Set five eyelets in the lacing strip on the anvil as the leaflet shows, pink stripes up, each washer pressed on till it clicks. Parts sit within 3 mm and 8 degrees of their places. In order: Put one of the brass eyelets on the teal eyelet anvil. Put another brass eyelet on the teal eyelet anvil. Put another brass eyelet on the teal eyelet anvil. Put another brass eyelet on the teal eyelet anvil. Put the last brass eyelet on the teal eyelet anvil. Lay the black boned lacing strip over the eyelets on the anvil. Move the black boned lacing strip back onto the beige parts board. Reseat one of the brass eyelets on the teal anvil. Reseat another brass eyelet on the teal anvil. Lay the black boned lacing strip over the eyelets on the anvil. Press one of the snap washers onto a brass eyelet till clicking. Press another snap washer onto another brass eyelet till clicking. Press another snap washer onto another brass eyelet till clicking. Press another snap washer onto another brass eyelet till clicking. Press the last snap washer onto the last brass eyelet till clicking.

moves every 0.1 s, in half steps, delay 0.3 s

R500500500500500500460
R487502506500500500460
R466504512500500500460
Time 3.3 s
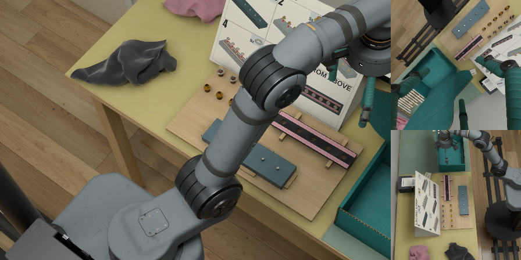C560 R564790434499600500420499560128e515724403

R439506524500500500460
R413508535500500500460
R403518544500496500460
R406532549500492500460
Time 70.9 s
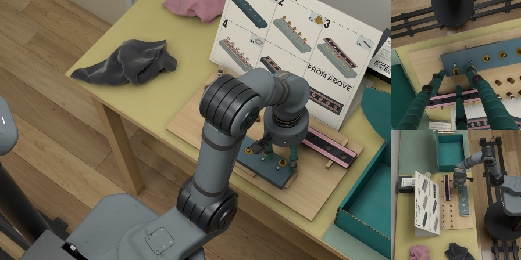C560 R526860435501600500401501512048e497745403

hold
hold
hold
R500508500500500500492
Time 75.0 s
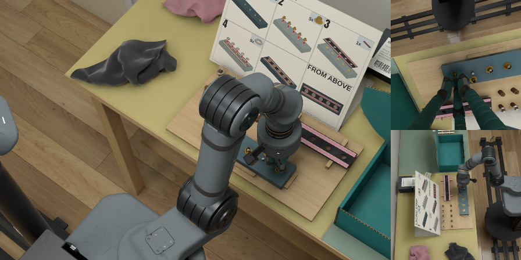C560 R522864431500600500401500513023e497745403

hold
hold
R500484504500500500506
R496470511
R483472531
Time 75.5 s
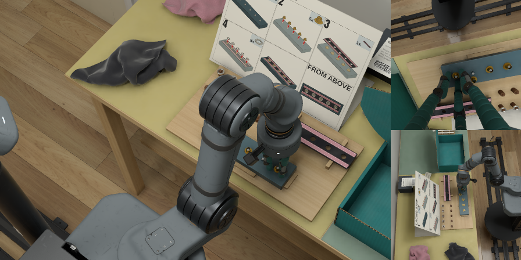C560 R522864431500600500401500513026e497745403

R474486550
R476498552
R484504538
R492506517
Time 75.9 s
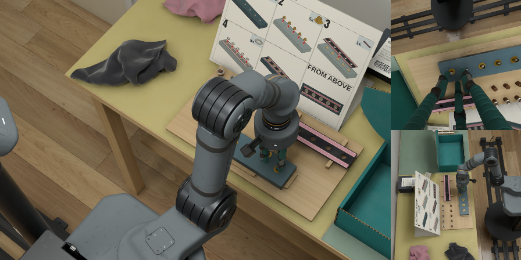C560 R519859437500600500401500513032e493744404

R498504505
hold
hold
hold
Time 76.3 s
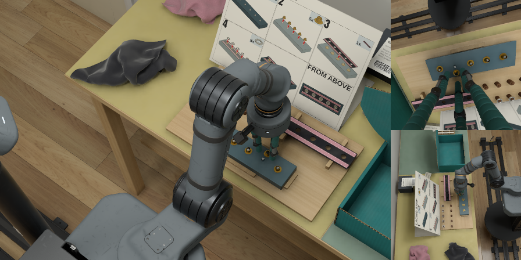C560 R517860442500600499401500513032e492745408

R497510499500500500492
R497518499
R498518501
R500516500
hold
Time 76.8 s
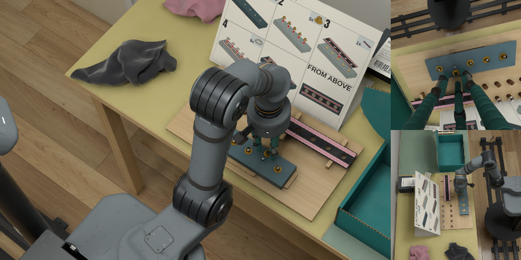C560 R516862442500600500401500513028e493745409

hold
R500500500
R500500500500500500483
hold
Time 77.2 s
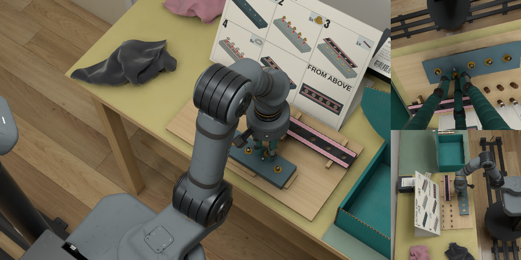C560 R516864442500600500401500513024e494746410

hold
R500502500
hold
hold
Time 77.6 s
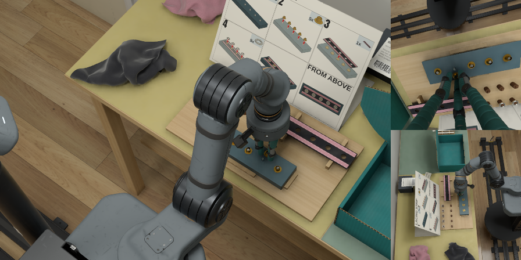C560 R516864442500600500401500513011e494746410

R500502500500500500495
hold
hold
hold
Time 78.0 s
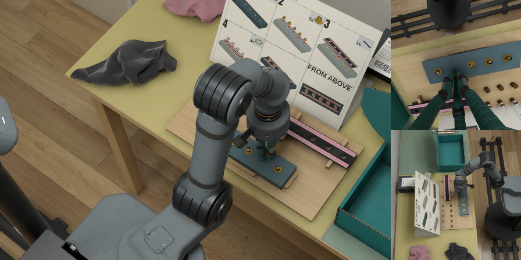C560 R516864442500600500401501513011e494746410

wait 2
R500494500
R499486498
R495478493
R487478486
R483490481
R485502480
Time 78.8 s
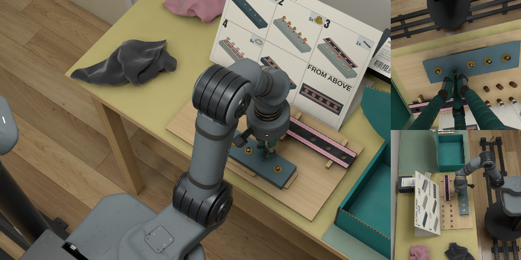C560 R516861442501600500401501513011e492745408

R491506489
R497504497
R500502500
hold
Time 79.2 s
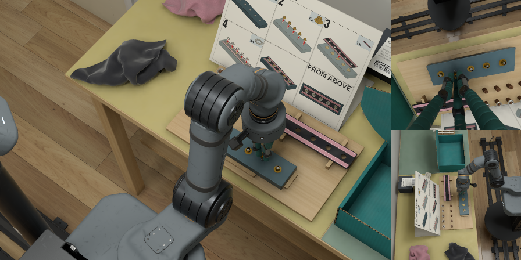C560 R513860438501600500401501513011e490744405

hold
R500508500
R500514500
R500516500
R500512500502500499515
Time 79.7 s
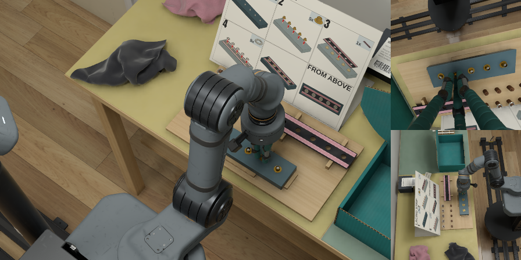C560 R513861438500600500401501513011e490744405

R500508500
R500504500500500500500
hold
hold
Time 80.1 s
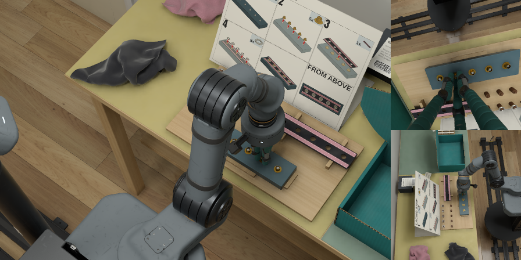C560 R513864438501600500401501513014e491744407

hold
hold
hold
R508486503500500500540
R523472508500500500540
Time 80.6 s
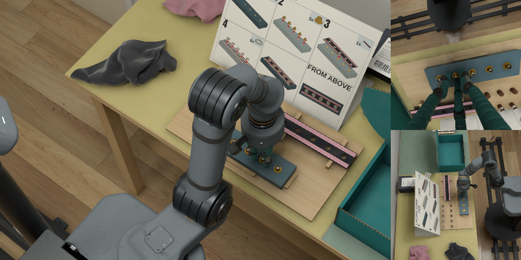C560 R513864438500600500401500513026e492745407

R552478519500500500540
R578492530500500500540
R594500536500500500540
R596500537500500500540
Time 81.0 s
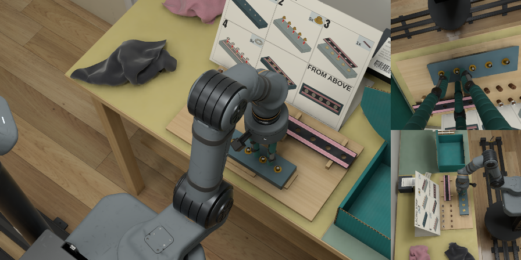C560 R518860440501600500401501513038e493745407

R586502533500500500533
R570508526
R545516518
R521518508
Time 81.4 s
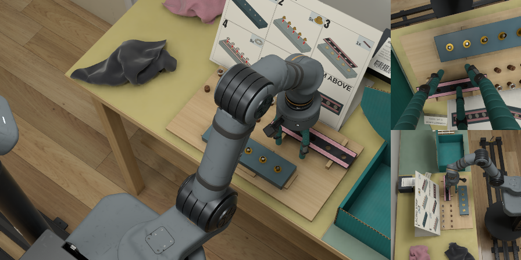C560 R538860448499600499401499512073e506751414

R505512502
R500506500
hold
hold
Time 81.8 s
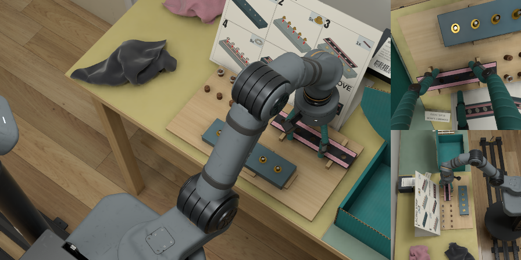C560 R544864450499600499401500512088e511755416

hold
R500508500502502499496
R502516499
R502516499
R500510500
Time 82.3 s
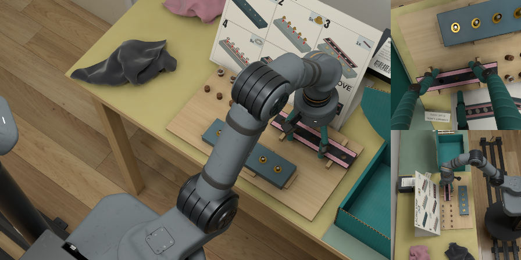C560 R544864450500600500401500513087e511755416

hold
R500502500
R500502500500500500478
hold
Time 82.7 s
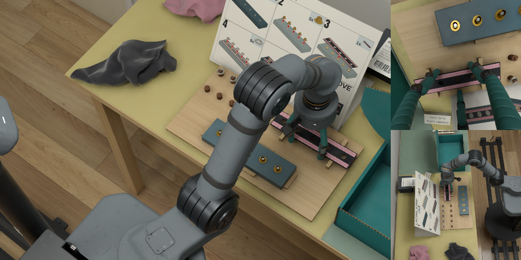C560 R544867450500600501401500513084e512755417

hold
hold
hold
hold
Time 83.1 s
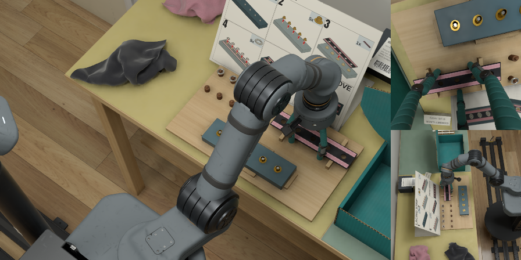C560 R544867450500600501401500513074e512755417

hold
hold
hold
hold
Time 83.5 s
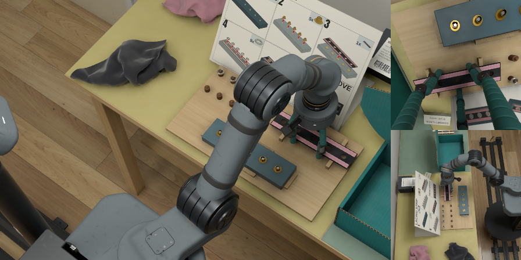C560 R544867450500600501401500513073e512755417

R497484499
R491468499
R470468496
R443478490
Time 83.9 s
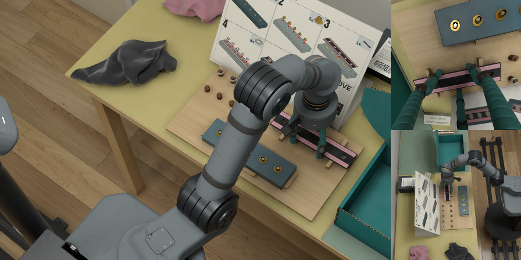C560 R544866450500600500401500513073e512755417

R420488487
R406496484
R401500484
R403500483
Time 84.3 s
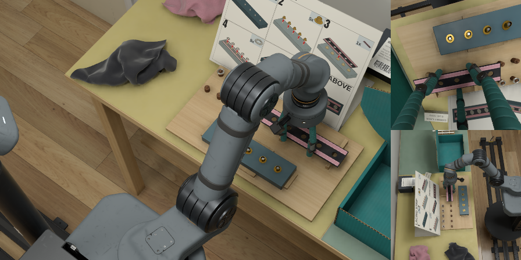C560 R533861448501600501401501513073e503749413

R407500486
R414500487
R436504488
R460508493
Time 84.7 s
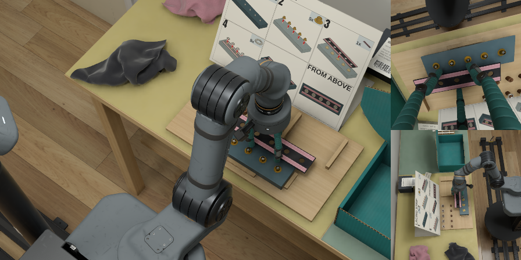C560 R510861444501600501401501513073e490745409

R481508497
R496506500
hold
hold
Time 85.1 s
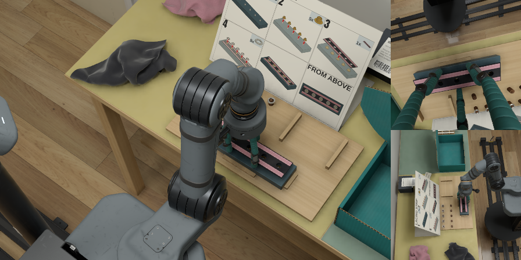C560 R503862443501600500401500513073e484743408

hold
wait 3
R499500498
R499504498
R500508500
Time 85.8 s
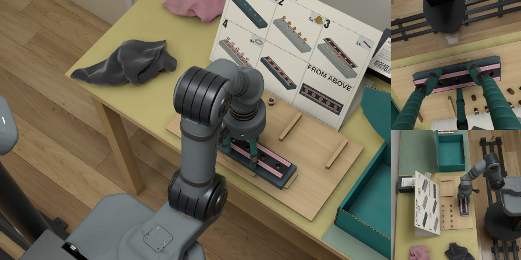C560 R503862443500600500401500513073e485744408

R500510500
R500512500
R500510500
R498506501
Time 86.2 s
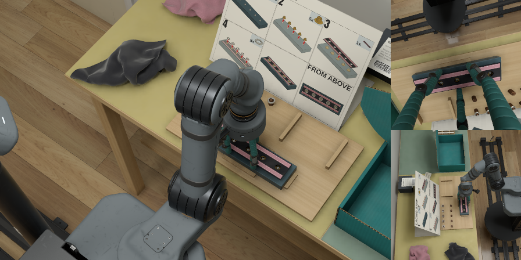C560 R503864442500600500401500513073e485744409

hold
hold
R500504500500500500519
hold
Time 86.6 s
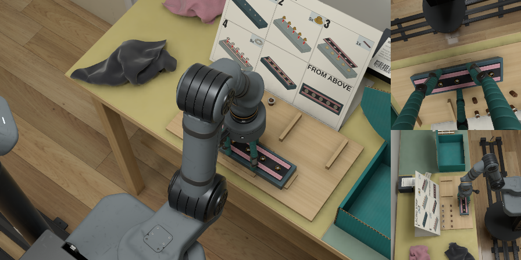C560 R503865442500600500401500513073e486744410

hold
R500502500
hold
hold
R500494500
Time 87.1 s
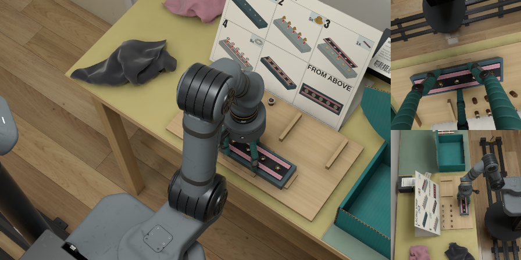C560 R503865442500600500401500513089e486744410

R500482500
R503474507
R509474520
R521482543
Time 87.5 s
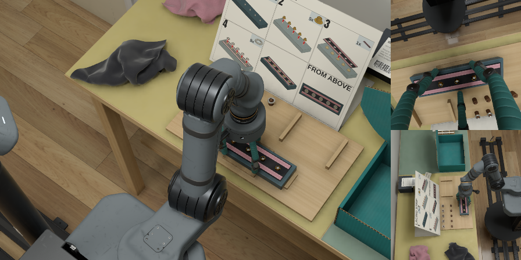C560 R503864442500600500401500513092e485744409

R533492571
R542500588500500500460
R546502596500500500460
R546500596500500500460
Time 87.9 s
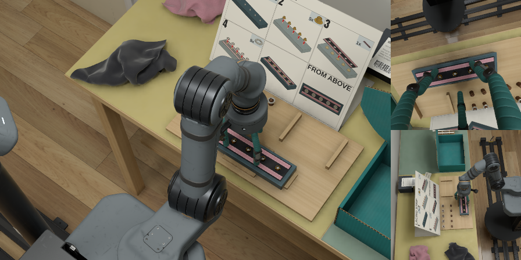C560 R507859451500600500401500513092e487745413

R546500596501500497460
R540502587503498497460
R532508569504498498460
R522514545
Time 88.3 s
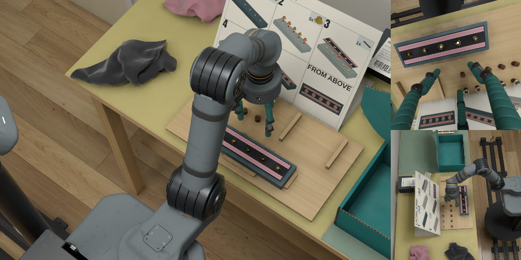C560 R515859469499600499401499513075e494753429

R512520523
R504518509
R501510502
R500504500
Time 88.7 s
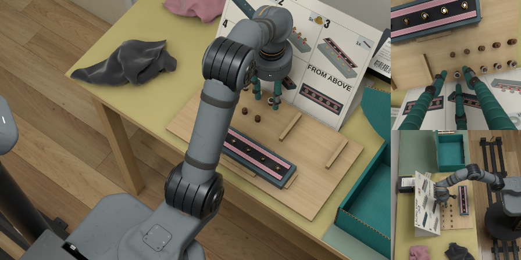C560 R521862483500600500401500512034e497760437

hold
hold
hold
R500506500500500500496
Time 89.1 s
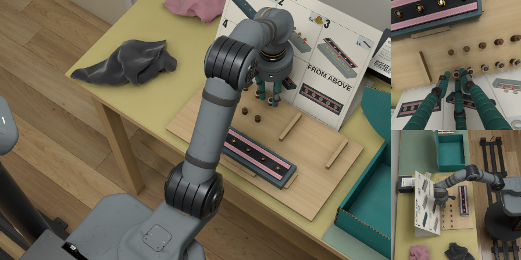C560 R521864483500600500401500512030e498760437

R501514502
R501514502
R500510500
R500506500
hold
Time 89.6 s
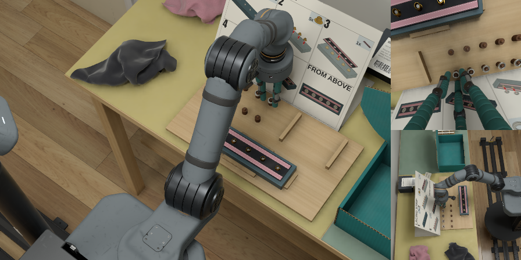C560 R521866483500600500401500512026e498761438

hold
R500500500500500500484
hold
hold
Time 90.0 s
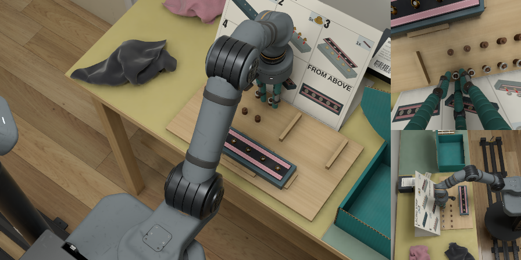C560 R521867483500600500401500512026e498761439

hold
hold
hold
hold
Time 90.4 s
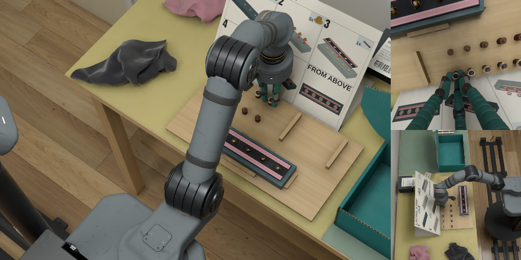C560 R521867483500600500401500512019e498761439

hold
R499492498
R499484498
R500474489
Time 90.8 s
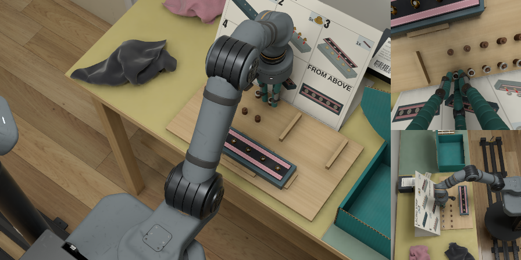C560 R521867483500600500401500512019e498761439

R500468476
R500476444
R500488415
R501496397
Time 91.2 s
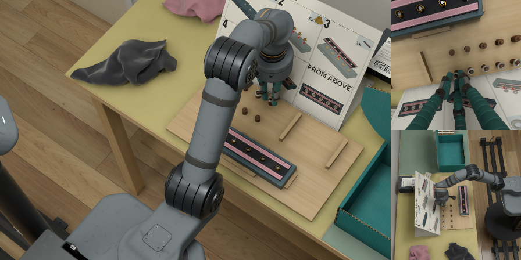C560 R521862481500600501401500512019e497758435

R501500391
R501500391
R501500391
R502500394
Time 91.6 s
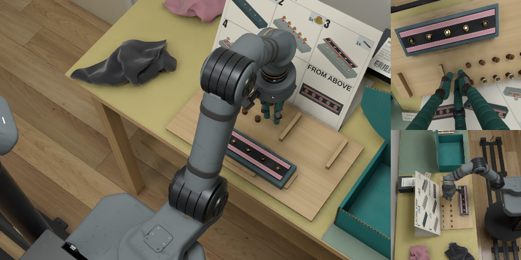C560 R522860460501600502401500512019e496750420

R501502402
R501504426
R501506452
R500506476
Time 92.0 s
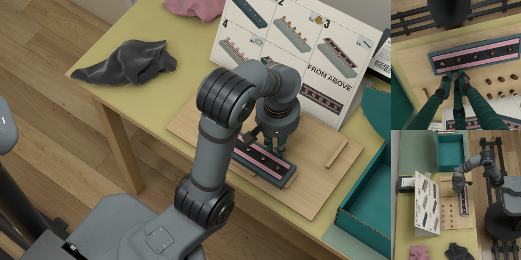C560 R522860436500600502401500512019e495745404

R501504493
hold
hold
hold
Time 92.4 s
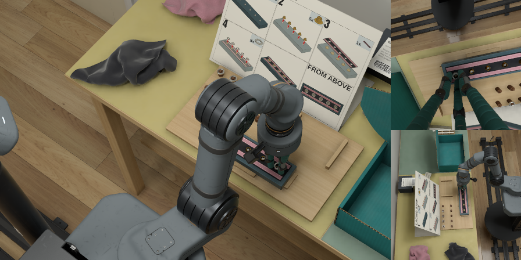C560 R522861431500600501401500512019e495744401

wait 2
R500502500
R498504501
R498506501
R500508500
R500508500
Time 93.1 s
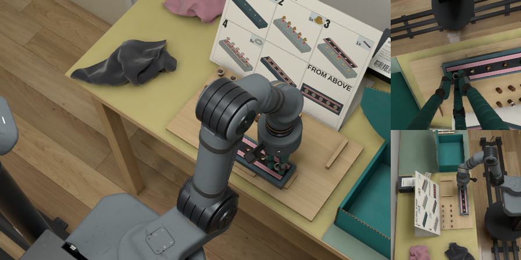C560 R522862431500600500401500512019e495744401

R500506500
hold
hold
R500508500
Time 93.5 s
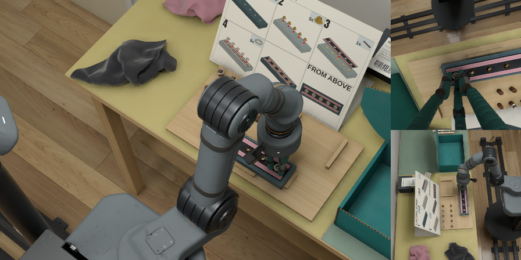C560 R522863431500600500401500513019e496744402

R500512500
R500516500
R500520500
R500518500498500501500
R500516500
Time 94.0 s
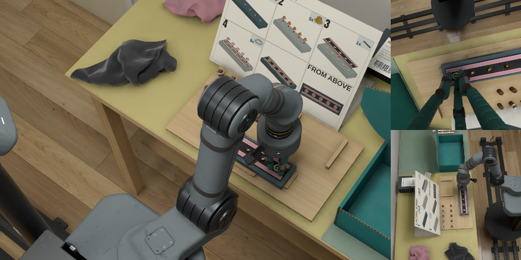C560 R522864431500600501401500512019e496745403

R500504500
R500494500
R500492500
hold
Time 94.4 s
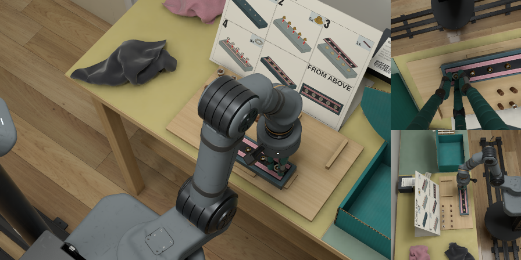C560 R522864431500600500401500513019e496745403

R500498500
hold
hold
hold
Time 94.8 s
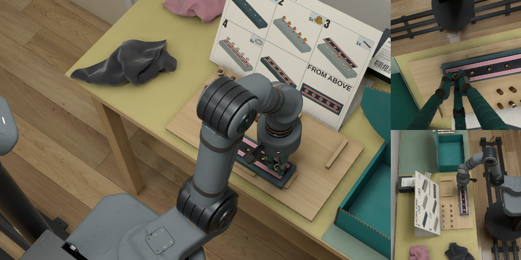C560 R522863431500600500401500512019e496744402

R500504500
R500508500500500500511
R500508500
hold
hold
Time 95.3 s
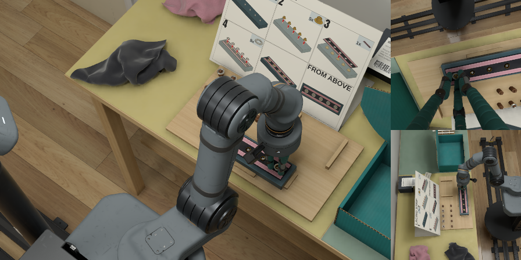C560 R522864431500600500401500512020e496745403

R499500503
R498490512
R497478528
R490480559
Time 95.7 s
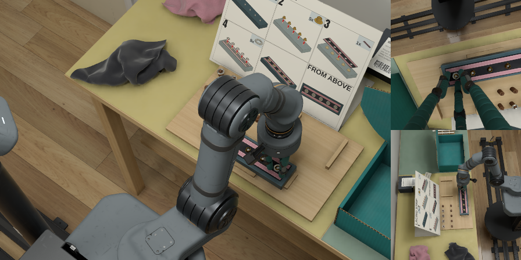C560 R522864431500600500401500513029e496745403

R486492589
R484500605
R485502607
R485500607
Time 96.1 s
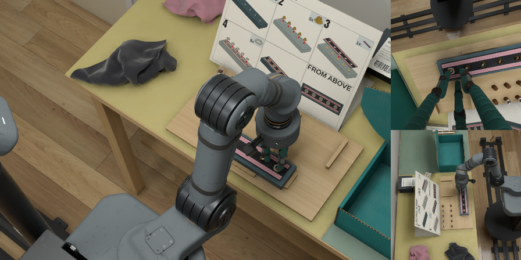C560 R521860440500600500401500512030e494746409

R483500607
R483500607
R484500605
R487502595
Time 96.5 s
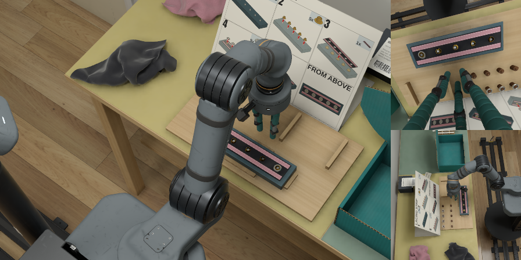C560 R517860463500600499401500512030e494751425

R488506579
R494514551
R498520525
R501514508
